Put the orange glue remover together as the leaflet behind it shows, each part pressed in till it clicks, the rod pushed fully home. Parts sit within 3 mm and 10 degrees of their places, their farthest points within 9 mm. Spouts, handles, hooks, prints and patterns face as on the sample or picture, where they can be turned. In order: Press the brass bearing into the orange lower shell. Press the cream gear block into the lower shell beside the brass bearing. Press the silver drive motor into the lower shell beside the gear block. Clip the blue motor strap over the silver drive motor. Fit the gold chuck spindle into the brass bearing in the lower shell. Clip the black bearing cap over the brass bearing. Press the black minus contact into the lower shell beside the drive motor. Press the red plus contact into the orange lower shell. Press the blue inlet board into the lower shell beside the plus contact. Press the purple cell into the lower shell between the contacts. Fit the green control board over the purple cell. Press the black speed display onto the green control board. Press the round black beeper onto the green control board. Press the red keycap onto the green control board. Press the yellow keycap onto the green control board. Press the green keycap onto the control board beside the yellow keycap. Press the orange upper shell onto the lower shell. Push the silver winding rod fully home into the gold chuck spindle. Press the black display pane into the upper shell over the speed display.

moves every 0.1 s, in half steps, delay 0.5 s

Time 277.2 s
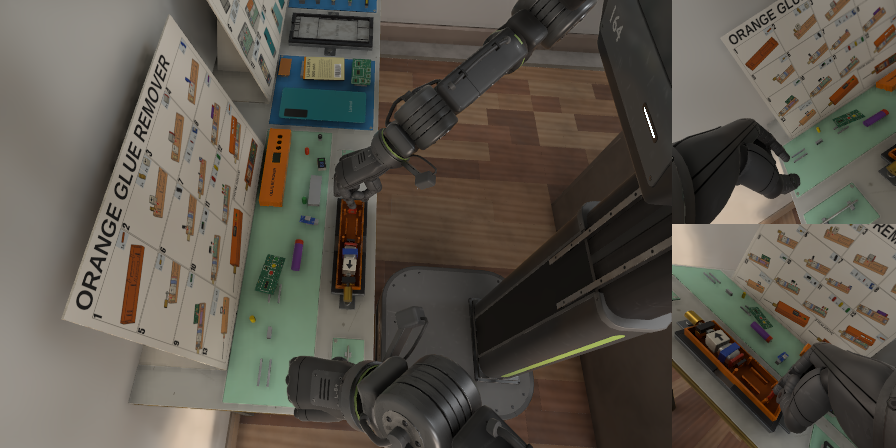C563 R513662340501599487400500492000t518537568i514541605m505537563r491534556l481533551e591610400 L499640269501598521600500493009t512476605i513445605m506464562r492466555l482468550e574585203

R503512501
hold
hold
hold
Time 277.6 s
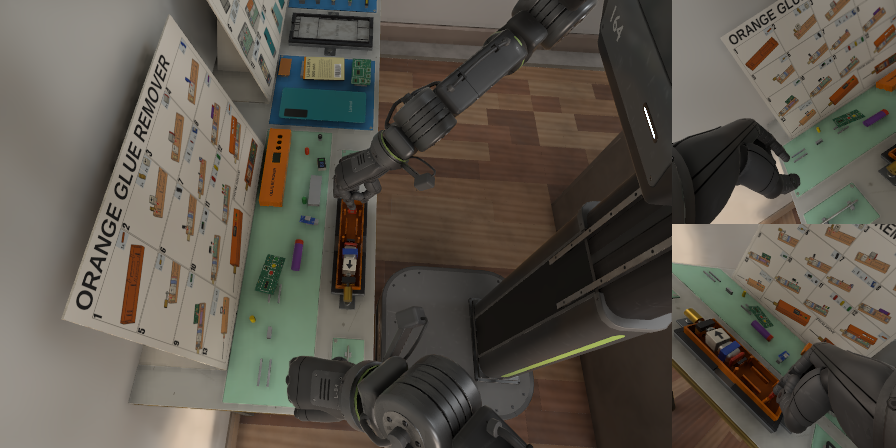C563 R513663340501599487400500492000t518537568i514540605m505537563r491534556l481533551e591610400 L500639269501598521600500493009t512476605i513445605m506464562r492466555l482468550e574585203

hold
Ri500503501
R503506503
R503498503
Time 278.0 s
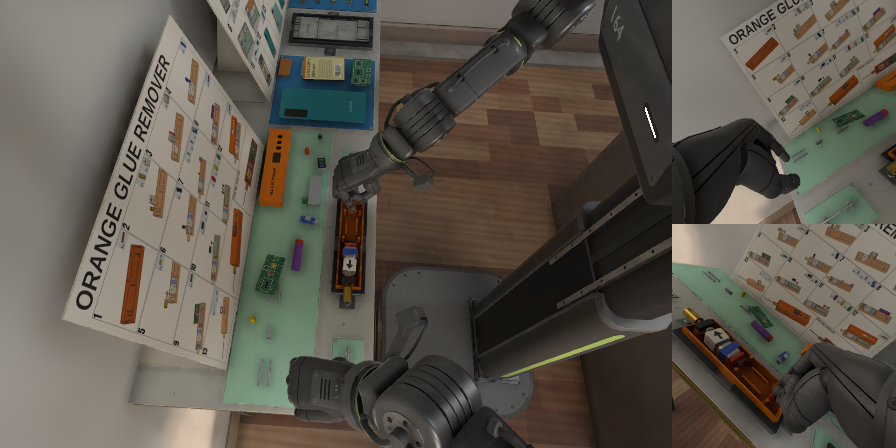C563 R513663340500599487400499492000t518537568i515539604m505537563r491534556l481533551e591610400 L500640269501598521600500493009t512476605i513445605m506464562r492466555l482468550e574585203

R503488503i499503501
R503474501i499504501
R503462501i499502501
R503464501i499500500
R503474501i500499500
hold
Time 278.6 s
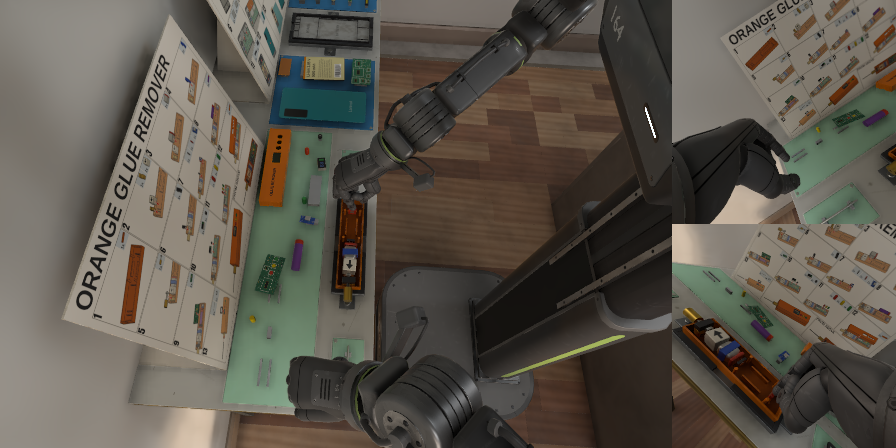C563 R513663340501599487400500492000t518537568i515539604m505537563r491534556l481533551e591611400 L500640269501598521600500493009t512476605i513445605m506464562r492466555l482468550e574585203

hold
hold
hold
R503498501
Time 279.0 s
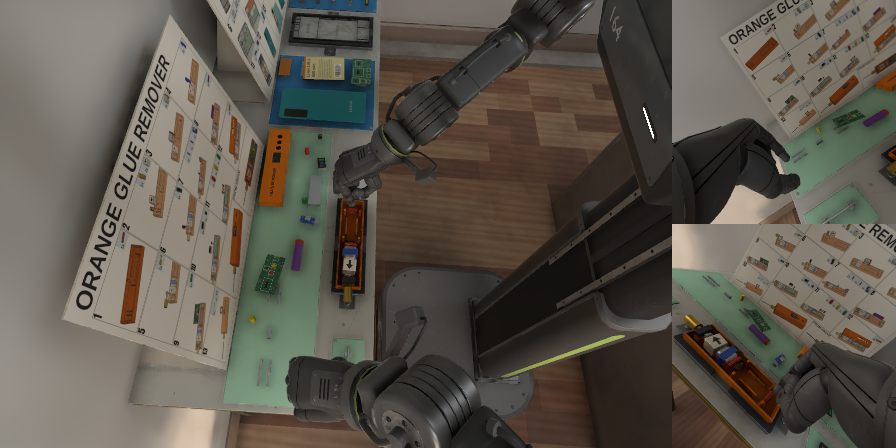C563 R513659340501599487400500492000t518537568i514541605m505537563r491534556l481533551e591610401 L499640269501598521600500493009t512476605i513445605m506464562r492466555l482468550e574585203

Rt500500506i499507502
Rt498493524i498523504
Rt496473535i498539501
Rt496457528i500540497l501500499
Rt497461513
Rt499475501i500516496
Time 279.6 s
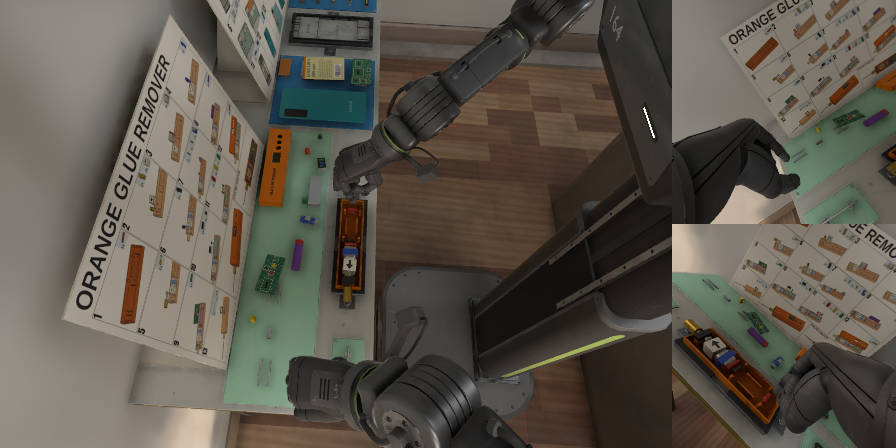C563 R513657340501599487400500492000t518537568i514540605m505537563r491534556l481533551e591610401 L499640269501598521600500493009t512476605i513445605m506464562r492466555l482468550e574585203

hold
Rt500496499
hold
hold
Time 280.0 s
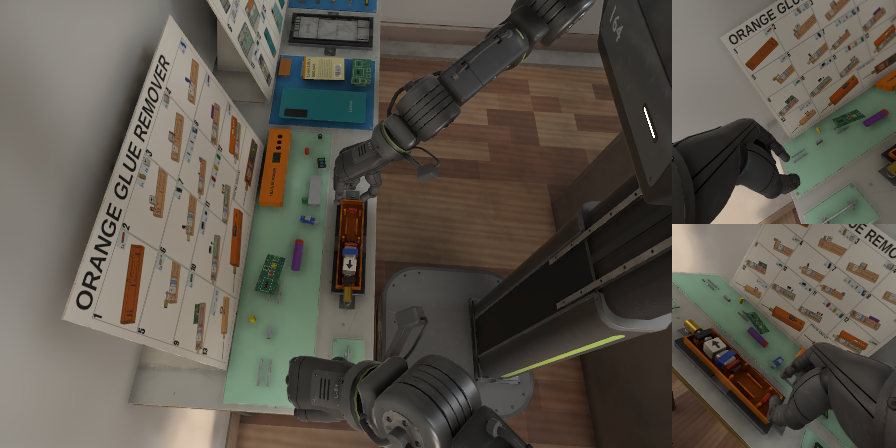C563 R513657340501599487400500492028t514515602i512573608m505537563r491534556l481533550e591610401 L499640269501598521600500493009t512476605i513445605m506464562r492466555l482468550e574585203

R500500500t500506501i500497501
R498500501502502499500t500510499i500492500
R488504502502508499500t500513494i500488494
R475508502504516501500t500513488i500488490
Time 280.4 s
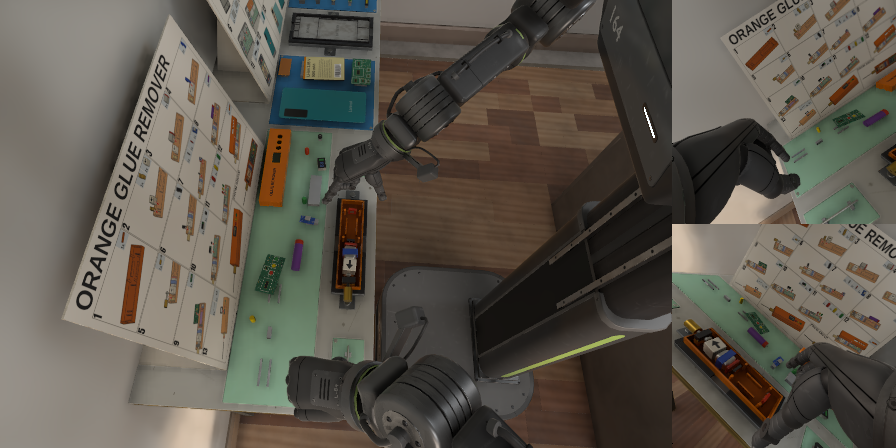C563 R513657340501599487400500492061t513490603i513589604m505537563r491534556l482533550e591610401 L499640269501598521600500493009t512476605i513445605m506464562r492466555l482468550e574585203

R457514504504526501500t500511488i500489487
R442520503506534500500t501511492i501490492e469522441
R434522504508540499500t501510496i501490496e461522431
R431524503508542499500t501509499i501491499e455520427
R438520505508538499500t501511500i501489500
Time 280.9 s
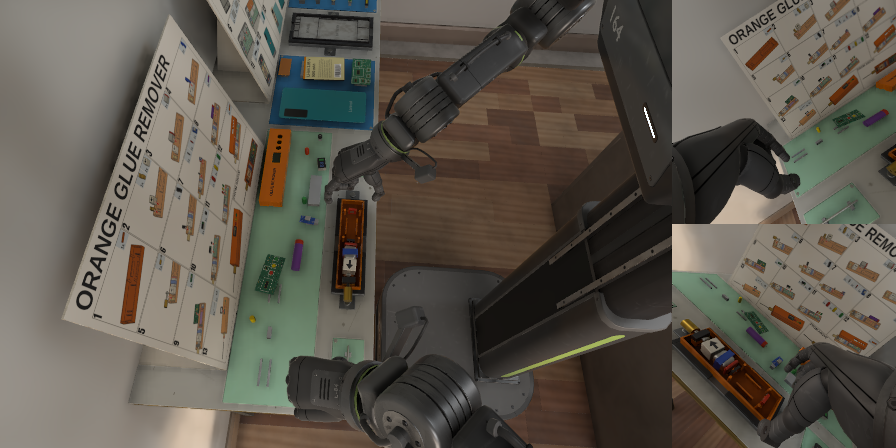C563 R512657340501599488400500494042t513502601i513576602m505537563r491534556l482533550e590610400 L500639269501598521600500493009t512476605i513445605m506464562r492466555l482468550e574585203

R450516503506532500500i501495500
R467510503504522501500t500505500i500495500
Rt499497500
Rt499496499i501494499m500500498r500500498l500500499
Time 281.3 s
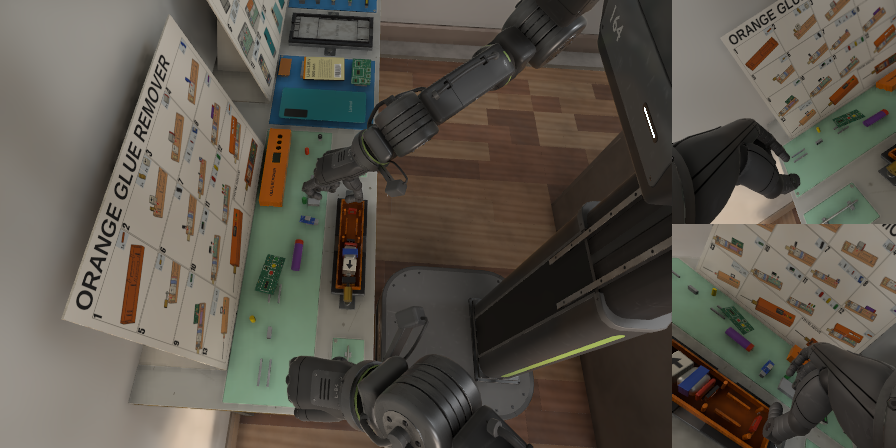C563 R503661341500600491401501512022t514516591i514563592m505537563r491534556l482533550e586613392 L500639269501598521600500493009t512476605i513445605m506464562r492466555l482468550e574585203

R499500503t500499500i500499500m500500499r501500500l501500500
Rm500500501
Rt500503499i500498499m500499500r500500499
Rt500502500i500501500m500500501r499500500l500500501
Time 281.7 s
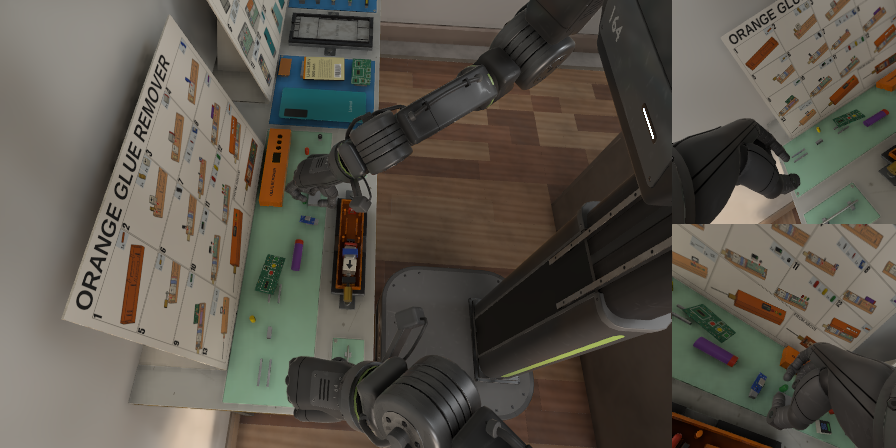C563 R495663341499600495404500528009t514524591i514555592m505537563r491534556l482533550e580616382 L499640269501598521600500493009t512476605i513445605m506464562r492466555l482468550e574585203

Rt500502499i500499499
Rt501501500i500501500r500500501
hold
hold
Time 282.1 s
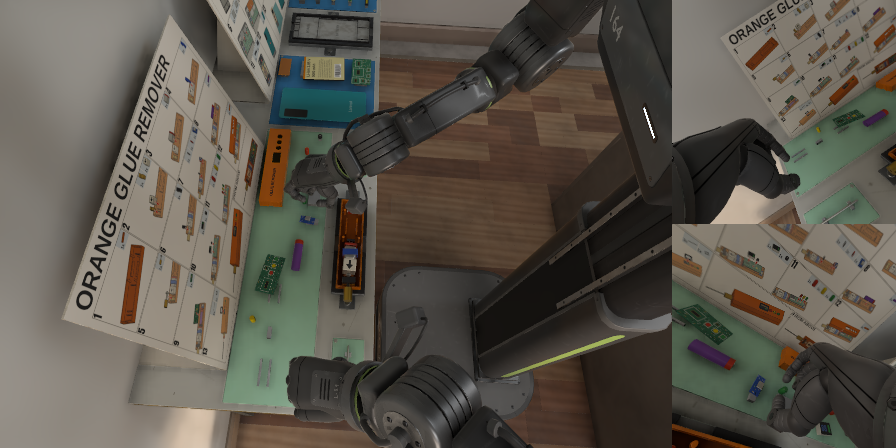C563 R495663342499600495404500529009t514523591i515553591m505536562r492534555l483533550e580616382 L500640269501598521600500493009t512476605i513445605m506464562r492466555l482468550e574585203

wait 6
R499502498
R498506488
R494512477
R493518475
R494524477500502500500
R497524486
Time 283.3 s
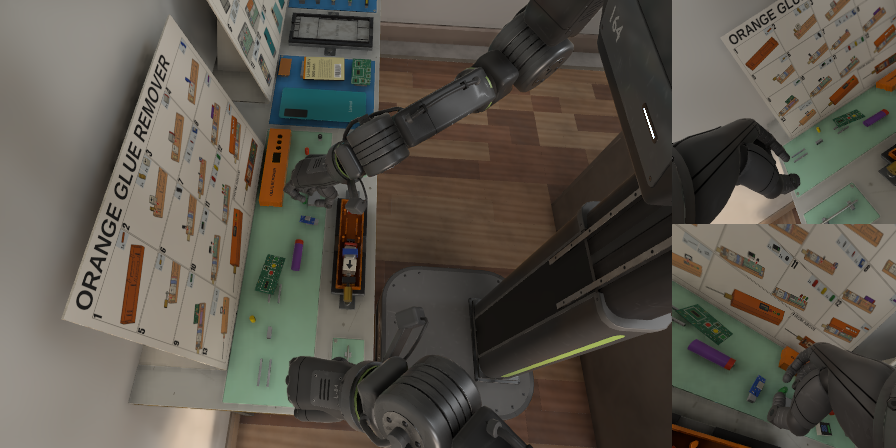C563 R495663342499600495404500529007t515525590i515553591m505537563r492534556l482533550e580616382 L499640269501598521600500493009t512476605i513445605m506464562r492466555l482468550e574585203

R499522492
R501516497
hold
hold
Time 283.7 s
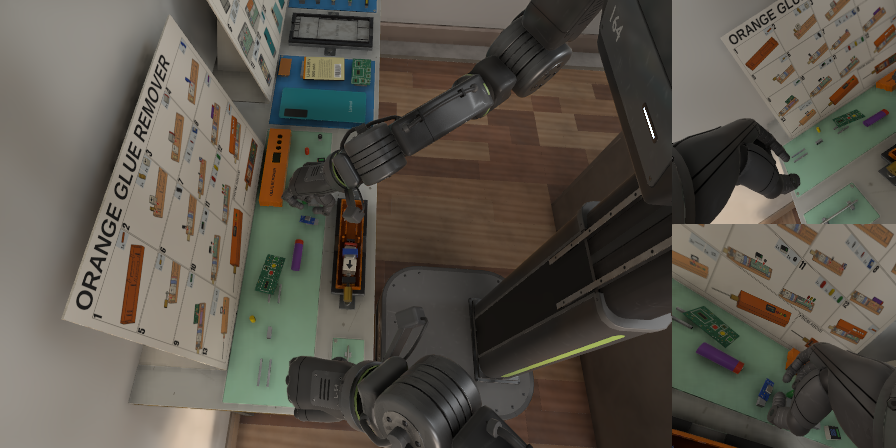C563 R494666338499600495404500529007t515525590i515553591m505537563r492534556l482533550e579616379 L499640269501598521600500493009t512476605i513445605m506464562r492466555l482468550e574585203

hold
R501500502
hold
hold
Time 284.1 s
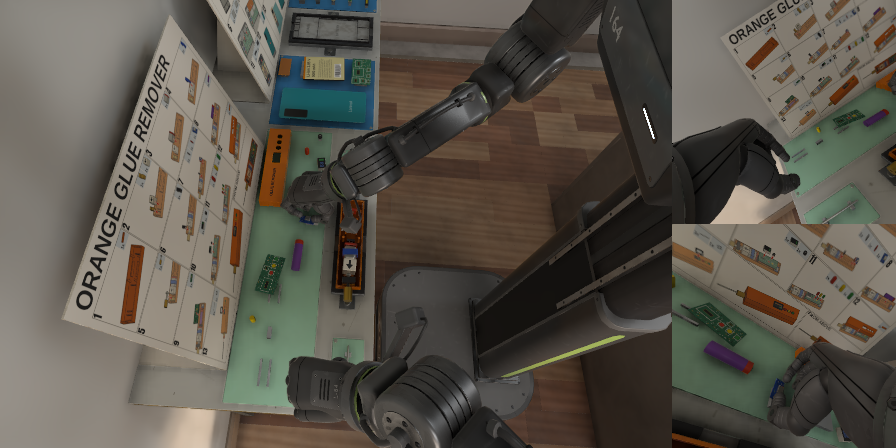C563 R493669337499600495405500530007t515525590i515553591m505537563r492534556l482533550e578616377 L499640269501598521600500493009t512476605i513445605m506464562r492466555l482468550e574585203

hold
Rt500502500i500498500
Rt499504500i500496500
hold
Rt500503500i501496500
Rt500502500i500496500
Rt500502500i500496500
Rt500498500i500499500
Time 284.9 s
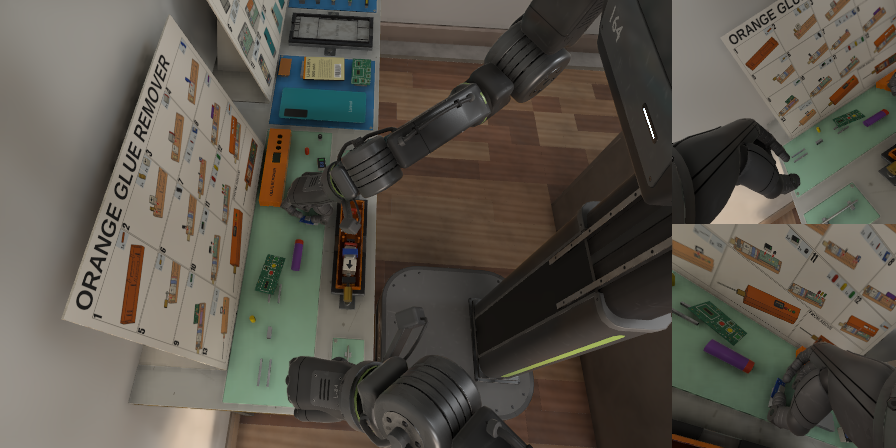C563 R493669337499600495405500530006t515526590i515553591m505537563r492534556l482533550e577616377 L499640269501598521600500493009t512476605i513445605m506464562r492466555l482468550e574585203

Rt500501499i500498499m500500499r500500499l500500499
Rt501503498i501497498m500500497r500500498l500500498
Rr500500497
Rt501504498i501496498m500500497l501500498
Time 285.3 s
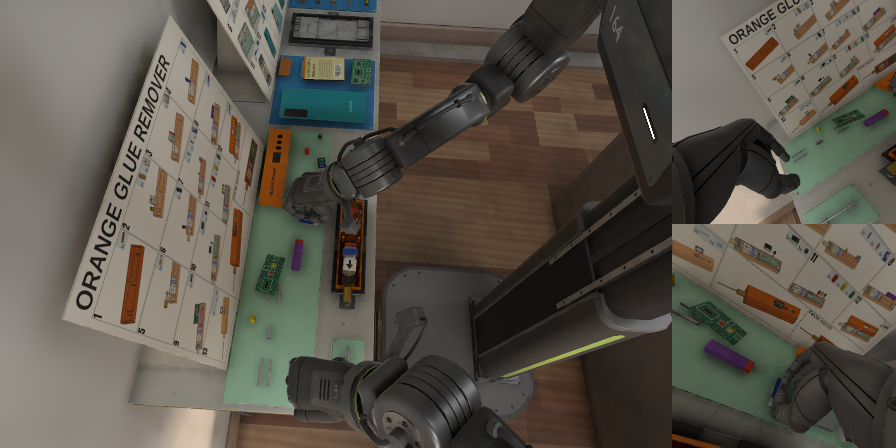C563 R493669337499600495405500530001t514529590i515548592m505537563r492534556l482533550e577616377 L499640269501598521600500493009t512476605i513445605m506464562r492466555l482468550e574585203

Ri500495498m500500497r500500498l501500498
Rt500505498r500500498
Rt501506498i501494497m500500497r500500498l500500498
Rt500507497r500500498l500500498
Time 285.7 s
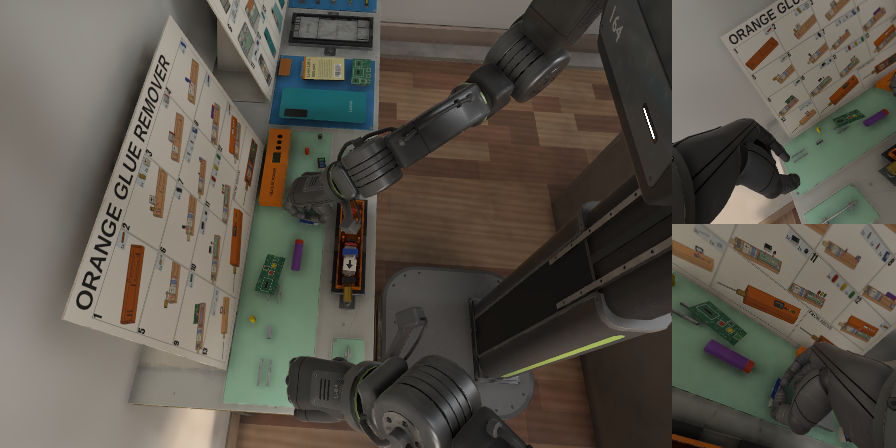C563 R493669337499600495405500530000t514529590i516548591m505537561r492534554l482533549e577616377 L499640269501598521600500493009t512476605i513445605m506464562r492466555l482468550e574585203

hold
Rt501507497m500500498r500500498l500501498
R503496501
R503488501
R505478502m500501498r500501498l500501499
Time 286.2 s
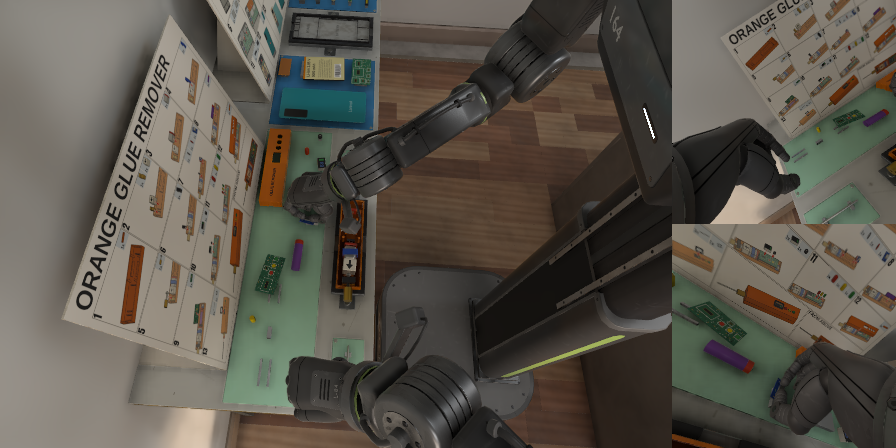C563 R493669337499600495405500530000t515529590i515547591m505537557r492534551l483533547e577616377 L500640269501598521600500493009t512476605i513445605m506464562r492466555l482468550e574585203

R517466507501496502500
R534458513500492500500
R565464522500484500500
R591474530500480500500i501493497r499501499l500501499e570488573
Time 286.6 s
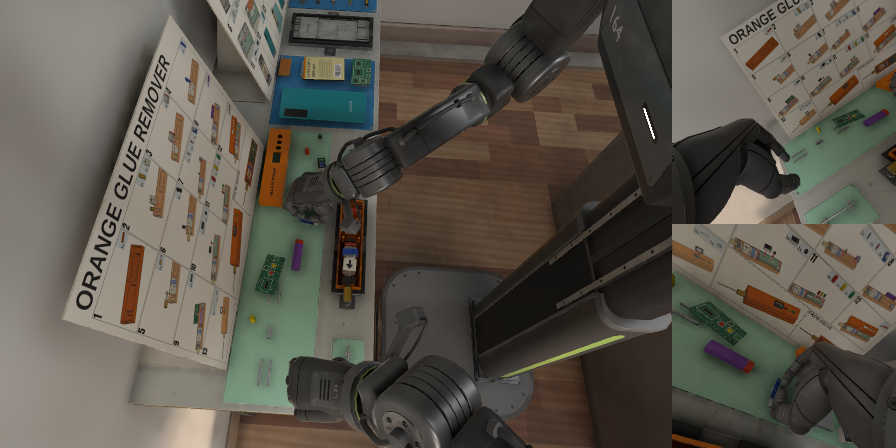C563 R493669337499600495405500530000t514529590i515547591m505537554r492534549l482534544e578616377 L500640269501598521600500493009t512476605i513445605m506464562r492466555l482468550e574585203

R600488533500478500500
R591498530498480501500
R565504522500484500500
R538504512
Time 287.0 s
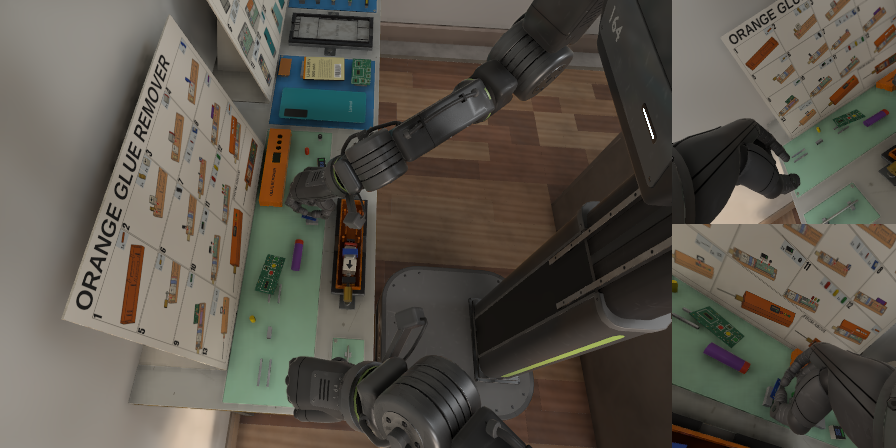C563 R495665337498600495404500528001t515529590i515547591m505538553r492535548l482535543e579616379 L499640269501598521600500493009t512476605i513445605m506464562r492466555l482468550e574585203

R519504506
hold
hold
hold
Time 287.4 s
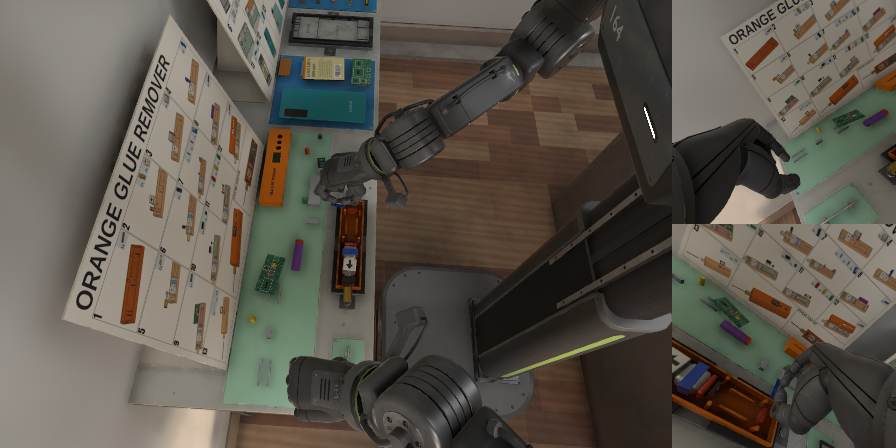C563 R508662342499600495402499518001t515529590i515547592m505538553r491535547l482536543e590614389 L500639269501598521600500493009t512476605i513445605m506464562r492466555l482468550e574585203

R503498501
hold
hold
R501502502
